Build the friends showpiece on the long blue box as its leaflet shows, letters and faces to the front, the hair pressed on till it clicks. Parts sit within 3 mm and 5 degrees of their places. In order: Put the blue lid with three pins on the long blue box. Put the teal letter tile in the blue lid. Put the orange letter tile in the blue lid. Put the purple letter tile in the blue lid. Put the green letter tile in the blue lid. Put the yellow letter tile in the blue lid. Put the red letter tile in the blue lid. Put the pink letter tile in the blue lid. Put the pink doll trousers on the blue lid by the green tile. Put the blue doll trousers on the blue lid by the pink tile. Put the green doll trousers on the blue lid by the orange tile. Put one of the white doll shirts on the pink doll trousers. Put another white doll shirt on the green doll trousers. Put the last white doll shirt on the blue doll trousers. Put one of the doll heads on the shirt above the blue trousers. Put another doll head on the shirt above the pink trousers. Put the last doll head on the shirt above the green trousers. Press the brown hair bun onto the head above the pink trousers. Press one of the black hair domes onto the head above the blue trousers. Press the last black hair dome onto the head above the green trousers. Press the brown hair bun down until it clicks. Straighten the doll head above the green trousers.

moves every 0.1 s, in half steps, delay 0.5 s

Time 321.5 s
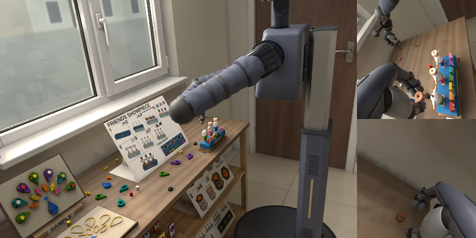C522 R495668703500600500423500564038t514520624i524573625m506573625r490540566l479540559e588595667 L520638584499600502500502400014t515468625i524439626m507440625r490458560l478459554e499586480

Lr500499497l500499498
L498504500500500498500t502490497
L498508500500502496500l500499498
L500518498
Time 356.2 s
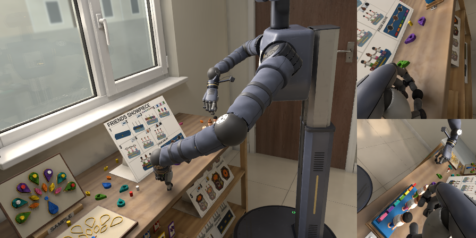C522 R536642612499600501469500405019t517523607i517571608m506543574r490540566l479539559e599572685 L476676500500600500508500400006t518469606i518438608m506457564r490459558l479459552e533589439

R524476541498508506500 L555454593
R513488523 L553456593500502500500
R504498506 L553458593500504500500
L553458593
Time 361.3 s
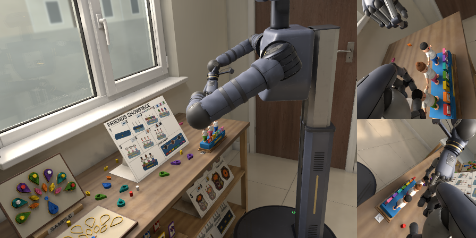C522 R539635626500600500470500405019t517523607i517571608m506543574r490540566l479539559e609563686 L520650586498600503495503400007t517468606i518438608m506455562r490457556l478458551e513593481

Lm500501509r500502507l501502506
Lm500500506l500501503
L500496500m500500505r500500502l500500503
L500474500m500500503r500500502l500500502
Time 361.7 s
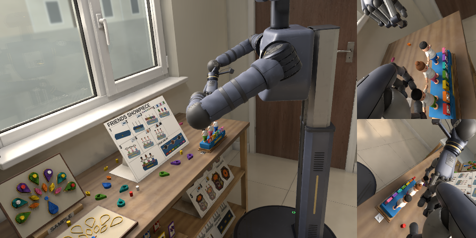C522 R539635626500600500470500405019t517523607i517571608m506543574r490540566l479539559e609563686 L520651586498600503495503400014t517473606i517434608m506455562r490457556l478458551e513593481

L500454500500498500500r500500502
L502452502500486500500
L504464506498468498500r500500502l501500501
L507476512498450498500l501500501
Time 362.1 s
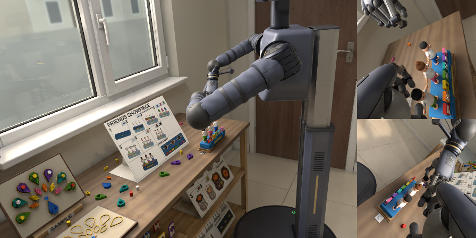C522 R539635626500600500470500405019t517523607i517571608m506543574r490540566l479539559e609563686 L520651586498600503495503400020t517477606i517429608m506457572r490459563l478461556e513593481

L513482519498438498500
L521488525498432498500r500501501
L524494529498428500500e520542571
L528502534498428500500e525540586
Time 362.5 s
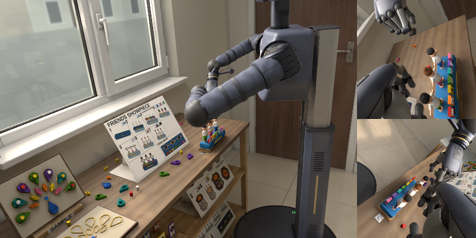C522 R539635626500600500470500405019t517523607i517571608m506543574r490540566l479539559e609563686 L520642586498600503503503400020t517477606i517429608m506457574r490459564l478461558e512591481

L528506536498432500500
L524510531498446500500
L517512523498460500500
L509508513500478502500
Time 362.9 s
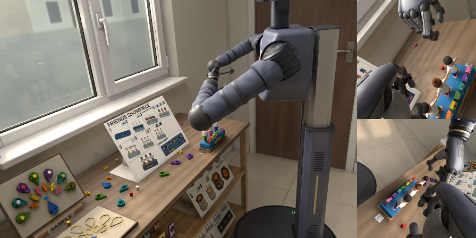C522 R539635626500600500470500405019t517523607i517571608m506543574r490540566l479539559e609563686 L523639590500600501547501412020t517477606i517429608m506457574r490460566l479461559e514597487

hold
hold
hold
hold
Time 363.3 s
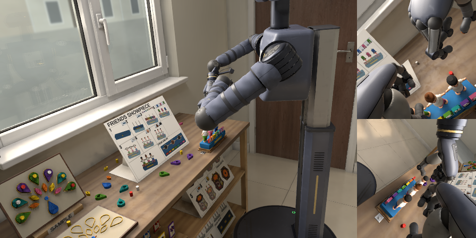C522 R539635626500600500470500405019t517523607i517571608m506543574r490540566l479539559e609563686 L528640597500600500581500441020t517477606i517429608m506457574r490460566l479461559e521605505

L500500500
hold
Re506510498
hold
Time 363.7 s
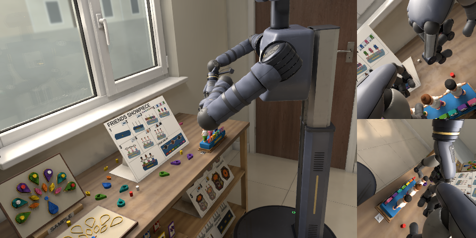C522 R539635626500600500470500405019t517523607i517571608m506543574r490540566l479539559e609563686 L529641598500600500584501446020t517477606i517429608m506457574r490460566l479461559e523607509

Re508514498
Re508516498
Re508516498
Re504520496
Re508522496
Re508522496
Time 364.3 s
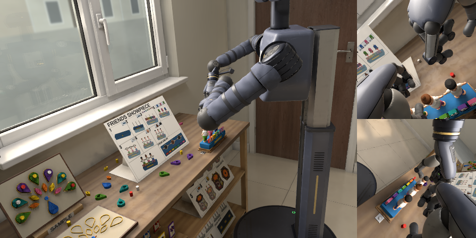C522 R539635626500600500470500405019t517523607i517571608m506543574r490540566l479539559e610565686 L528641598500600500584501446020t517477606i517429608m506457574r490460566l479461559e523607509

Re508526494
Re510534493
Re513538491
Re513548487
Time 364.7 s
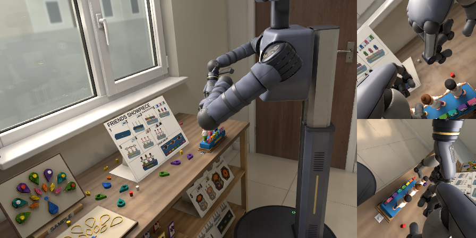C522 R539635626500600500470500405019t517523607i517571608m506543574r490540566l479539559e611568685 L529641598500600500584501446020t517477606i517429608m506457574r490460566l479461559e523607509

Re513556483
Re511564477
Re509550480
hold
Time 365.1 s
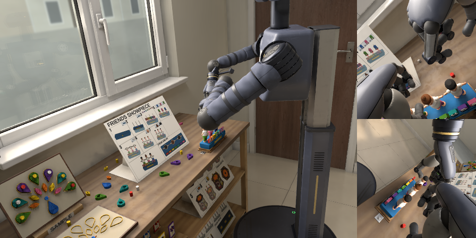C522 R539635626500600500470500405019t517523607i517571608m506543574r490540566l479539559e613574684 L528641598500600500584501446020t517477606i517429608m506457574r490460566l479461559e523607509

hold
hold
R497508484494508504500t501505500i501495500
R494518468484518507500
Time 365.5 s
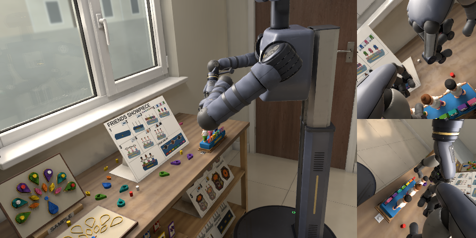C522 R539635626500600500470500405019t517523607i517571608m506543574r490540566l479539559e616585680 L528641598500600500584501446020t517477606i517429608m506457574r490460566l479461559e523607509

R493530450475526511500i501495500
R491534441473530513500t500502500i500495500
R491530449477526513500t500502500i500495500
R494522464483520511500i500495500
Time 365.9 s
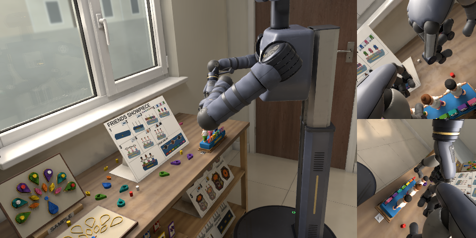C522 R539635626500600500469500405019t517523607i517571608m506543574r490540566l479539559e616588679 L528641598500600500584501446020t517477606i517429608m506457574r490460566l479461559e523607509

R497512480492512506500t500503500i501495500
Rt500504500i501495500
Rt500504500i501495500
Rt500504500i500495500
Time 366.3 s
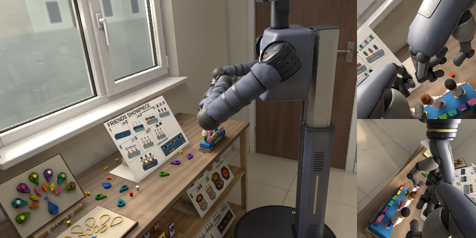C522 R537641615491598483452481414011t517528607i518564608m506543574r490540566l479539559e622595675 L529641598500600500584501446020t517477606i517429608m506457574r490460566l479461559e523607509

Rt500504500i500495500
Ri500495499
Rt500503499
R500506500t500504499 L500512500
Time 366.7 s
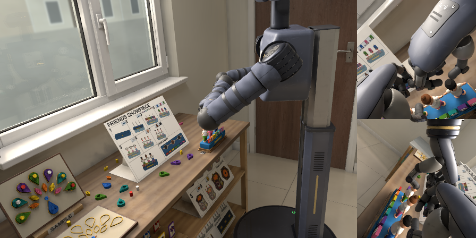C522 R536643611486597479447475419004t517531607i519558608m507543574r490540566l479539559e627600671 L529641598500600500584501446020t517477606i517429608m506457574r490460566l479461559e523607509

R502518500i500499500 L502532500
R502524500t500504500 L502542498
R500520500t500504500 L500540498
R500516500t500504500 L500528500
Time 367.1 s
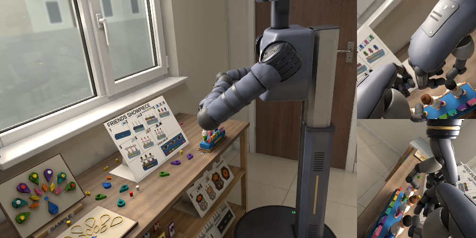C522 R536643611486597479447475419000t518536607i519552608m507543574r490540566l479539559e627600671 L529641598500600500584501446020t517477606i517429608m506457574r490460566l479461559e523607509

R500522500 L500514500
R500524498t501504498i501494497m500500499r500500499l500500499 L498504500500500498500
Rt502510495i503488493m500500497r500500497l500500497
R498522498t503515491i504483489l501500497
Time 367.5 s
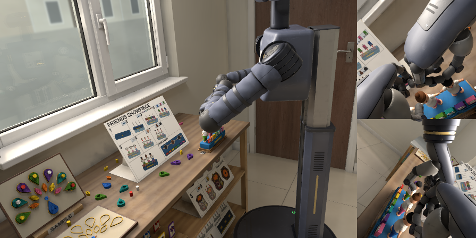C522 R536647611486597479447474419000t517540606i519552608m507543574r490540566l479539559e627601670 L529647598500600500584500446020t517477606i517429608m506457574r490460566l479461559e524609508

Rm500500497r500500497
Rt503515493i503485491m500500497r500500497l501501498
Rm500500497l501500498
Rm500500497r500500497l500500498 L496500500
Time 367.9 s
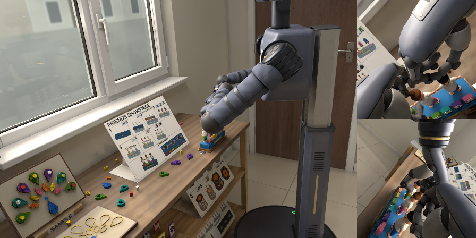C522 R536647611485597479447474419000t517541604i519552606m507543573r490540565l479539559e627601669 L529650598500600500584500446020t517477606i517429608m506457574r490460566l479461559e525611507

Rm500500497r500501497l500500498 L494500500e494492502
Rm500500497l500500498 L494500502
Rm500500497r500501497l500501498
Rm500500497r500501498l500501498
Rm500501498
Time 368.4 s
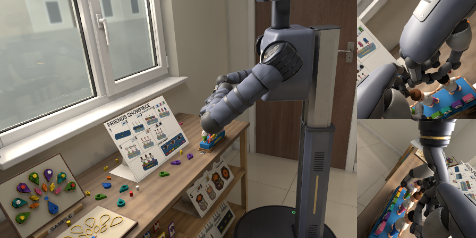C522 R536648611485597479447474419000t517541603i520551606m507544569r490540561l479540555e627602669 L529650598500600500584500446020t517477606i517429608m506457574r490460566l479461559e525611507

Rr500501499l500501499 Lt500496500i500504500
Rm500501499r500501499 Lt500490500i501508500
Lt500496499i501504498m500500499r500500499
Rr499501499 Lt500500501i500502500m500500501r500499500
Lt500501500i500505500m500500501
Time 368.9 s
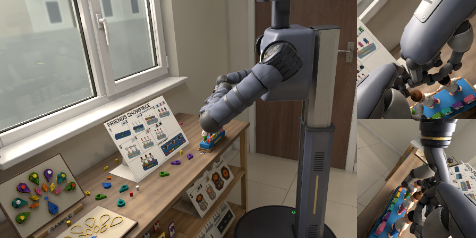C522 R536648611485597479447474419000t517541603i520551606m507544564r490541557l478541552e627601669 L529650598500600500584500446020t517477606i517429608m506457574r490460566l479461559e524610507

Lt500499500i500504501m500500501
Lt500496500i500504500
Lt500496500i500499500
Lt500496500
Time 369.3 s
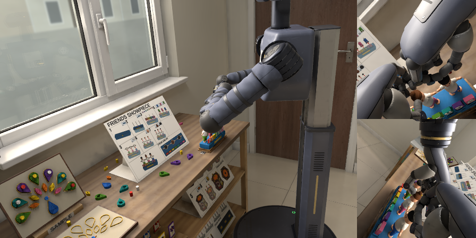C522 R536648611486597479447474419000t517541603i520551606m507545563r490542556l478542551e627602669 L529650598500600500584500446010t517471606i518435607m506457574r490460566l479461559e524610507

Lt501495498i501506497m500500498r500500499
Lt501490495i502514494m500500497r500500497l500500497
Lt502484491i504518490m500500497
Lt502485492i503516491m500500497r500500497l501500497
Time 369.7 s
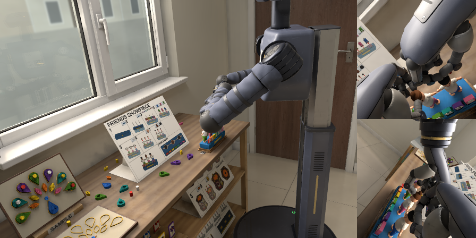C522 R536648611486597479447474419000t517541603i520551606m507545563r489543556l478542551e627602669 L529650598500600500584500446008t517471606i518437608m506457575r490459566l479461559e524610507

Lt502484492i503515492m500500497r500500497l501499498
L498500500t502487494i502513494m500500497l501499498
L500496502m500500497r500500497l500500498
L498492500t503488494i501512494m500500497r500500497l500500498
L498490500t503490494i502511494m500500497l500500498
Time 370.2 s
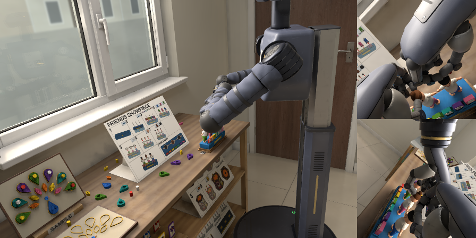C522 R536648611486597479447474419000t517541603i520551606m507545563r489543556l478542551e627602669 L529650598500600500584500446007t517470606i518438608m506457572r490459564l479460557e524610507

Lt502491495i502509495m500500497r500499497l500499498
Lt501493496i501508496m500500497l500499498
Lm500499498r500499498
Lt502494497i501507497r500499499l500499499
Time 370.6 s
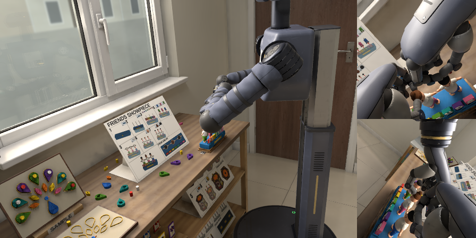C522 R536648611486597478447474419000t517541603i520551606m507545563r489543556l478542551e627602669 L529650598500600500584500446007t516469607i518438608m506457568r490460560l479460554e524610507

Lt501494497m500499499
L496490500m500499499r500499499
L496468500r499499499
L498462502t501495497
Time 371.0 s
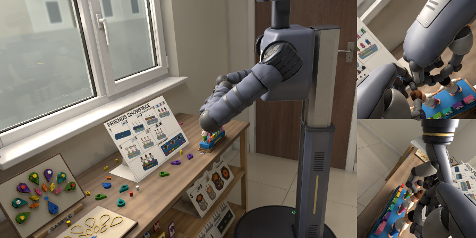C522 R536648611485597479447474419000t517541603i520551606m507545563r489543556l478542551e627602669 L529648598500600500584500446007t517469607i518438608m506457564r490459557l478459552e524609507

L498476502i501506497
L498502500
L498526500
L498534500
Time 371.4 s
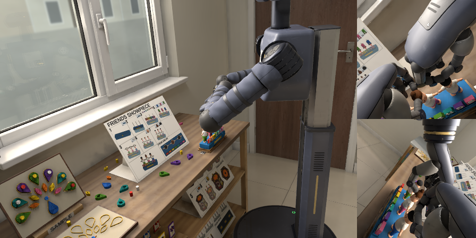C522 R536648611485597479447474419000t517541603i520551606m507545563r489543556l478542551e627602669 L529647598500600500584500446007t517469607i518438608m506455563r490458556l478458551e524609507

hold
hold
hold
L496506500498500504500
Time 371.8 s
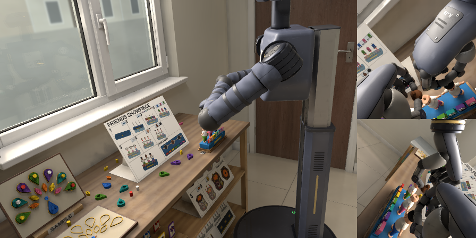C522 R536648611485597479447474419000t517541603i520551606m507545563r489543556l478542551e627602669 L529643598500600500584500446008t518469607i519438608m506455563r489457556l478458551e523608508

L496512500498500506500
L496516500
L496516500
L498512500
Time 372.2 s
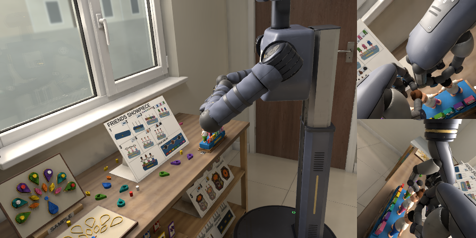C522 R536648611485597479447474419000t517541603i520551606m507545563r489543556l478542551e627602669 L529647598500600500584500446008t518469607i519438608m506455563r489457556l478458551e524609507

hold
hold
L498512500t501493497i501508497
L498518500498500500500i501508496e500500502
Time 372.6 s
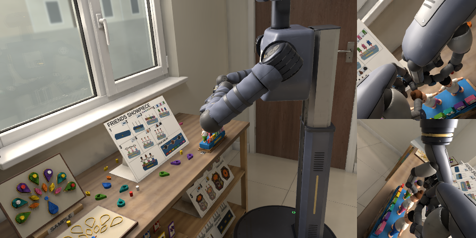C522 R536648611485597479447474419000t517541603i520551606m507545563r489543556l478542551e627602669 L528649598497600499584502446008t518469607i519438608m506455563r489457556l478458551e525610508

hold
Lt501492496i501509496
Lt501492496i501509496
Lt501491496i501511496
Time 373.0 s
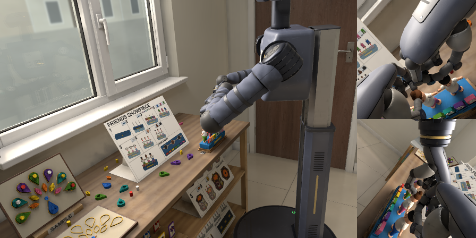C522 R536648611486597479447474419000t517541603i520551606m507545563r489543556l478542551e627602669 L528650598497600499584502446008t518469606i519438608m506455563r489457556l478458551e525610507

Lt501490496i502511496
R500520500 L496506500
L496504500
hold
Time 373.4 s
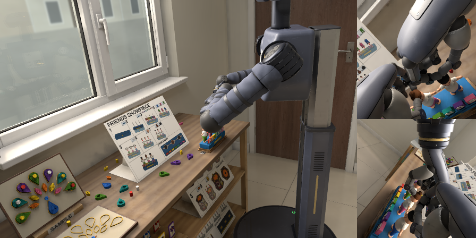C522 R536648611485597479447474419000t517541603i520551606m507545563r489543556l478542551e627602669 L528650598497600499584502446007t518468605i518439607m506455563r489457556l478458551e525610508

L496504502
Lt501492496i502510496
L498504500i501509496
Lt500493497i501508497
L498500500
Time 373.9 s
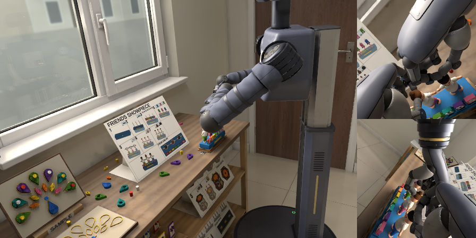C522 R536647611485597479447474419000t517541603i520551606m507545563r489543556l478542551e627602669 L528650598497600499584502446007t518468606i518439607m506455563r489457556l478458551e525610508

L496498500
L496498500t500494497
Li501507497
Lt500495497
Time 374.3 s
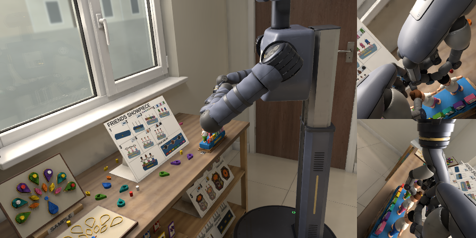C522 R536647611485597479447474419000t517541603i520551606m507545563r489543556l478542551e627602669 L528650598497600499584502446007t518468606i518439608m506455563r489457556l478458551e525610508

Li501506497
R500516500t503514493 Lt500496498i501505498
R500502500t502507497i502493495m500499502r500499502l500500501 Lt500499499i500502499
R500484500t501494502i499508501m500499506r500498507l501497503 L498494500t500501500i500499500
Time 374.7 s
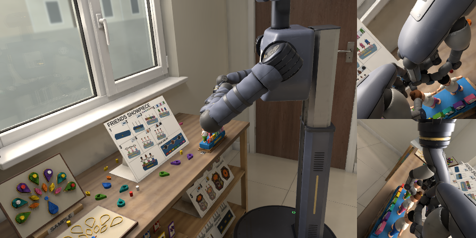C522 R536647611485597478447474419000t517541603i520551606m507545563r489543556l478542551e627602669 L528650598497600498584502446007t518469607i518439608m506455563r489457556l478458551e525610508

R500464498t500484503i498518501m499499510r500498506l501498507 L498474500t500502500i500498500
R500454498t499482503i497519502e500486508 L500452498500504498500t500504501i500497500
R502470498t499488500i498513501r500500502l500500504e500494504 L495446490502522498500t499505500i499495500m500500501r500500501
Rt499494500m500500503r500500502e500498502 L487456479502542498500t499507501i499492500m500501505r500502503l500500503
Rl500500502 L482468471502558496500t499505500m500502507r500502506l501502505
Rr500500502 L480474469502568496500t499503499m500502508r500501504l501503505e460448420
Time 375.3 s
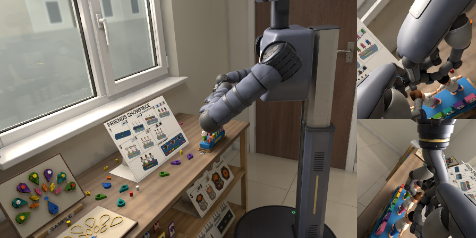C522 R536645611486597479447475419000t518540604i519554606m507544566r490541560l478540553e627601670 L528649598497600498584501446008t518470607i518437608m506455563r489457556l478458551e524610508

Rr500500502 L482480471500572498500m500500506l501502504
R500500500l501500500 L483484473500572498500m500500504r500500502l500500503
L483488475500572498500m500499503l500500502
L483490477500568498500r500500502l500500502
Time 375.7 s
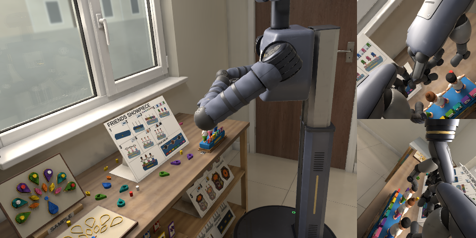C522 R537640611486597479447475419018t517524606i517571608m506543574r490540563l478539558e627599671 L526639595498600500571501429018t517476607i517431608m506456565r490459558l478458552e519605503

L485492481500556498500r500500502
L489494485500540498500r500500502
L496498492500522500500r500500502l501500501
hold
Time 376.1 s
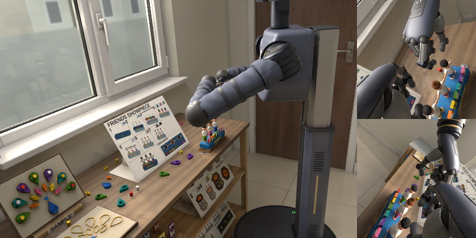C522 R536640611486597479447475419019t516523606i517571607m506543575r490540565l479539560e627599671 L523634589499600500526500403020t517478606i517429608m506457573r490459562l478460557e512594488

hold
hold
hold
L500500500
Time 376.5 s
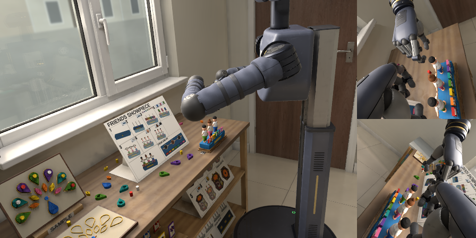C522 R536640611486597479447475419019t516523606i517571607m506543575r490540566l479539560e627599671 L520633585500600500489500401020t517478606i517429608m506456574r490459565l478461559e509585482

L502500500
hold
L502502498
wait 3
Re507530478
Re513558455
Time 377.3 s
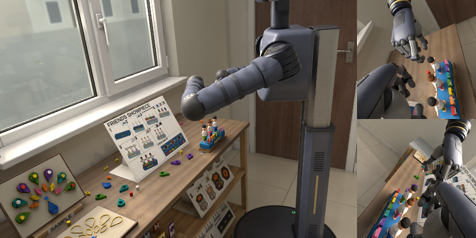C522 R536640611486597479447475419019t516523606i517571607m506543575r490540566l479539560e627599671 L520633585500600500488500401020t517478606i517429608m506456574r490459566l479461560e509585482

Re511568443 L500498500
R500500500e505566438
Re502564434 L500500500
Re496560432
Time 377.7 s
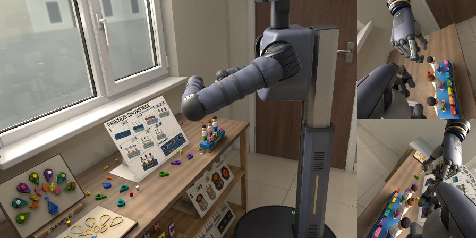C522 R536640611486597479447475419019t516523606i517571607m506543575r490540566l479539560e627599671 L520633585500600500488500401020t517478606i517429608m506456574r490459566l479461560e509585482

Re490558431
Re486554429
Re482550427
Re478544429
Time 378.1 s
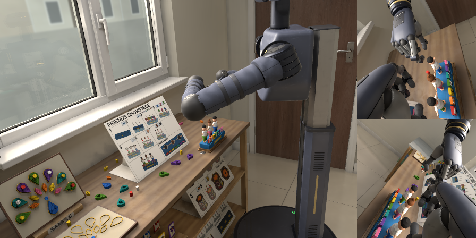C522 R536640611486597478447474419019t516523606i517571607m506543575r490540566l479539560e629612660 L520633585500600500488500401020t517478606i517429608m506456574r490459566l479461560e509585482

Re483528451
hold
hold
hold
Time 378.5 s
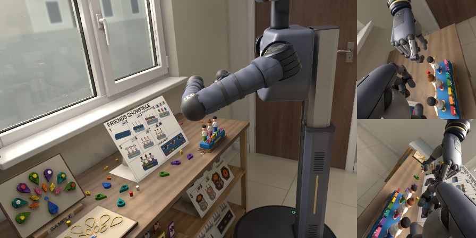C522 R536640611486597478447474419019t516523606i517571607m506543575r490540566l479539560e627624645 L520633585500600500488500401020t517478606i517429608m506456574r490459566l479461560e509585482

R505480514498504494500
R512456529497508486500
R519436547495512482500
R525430561493516482500e486482543
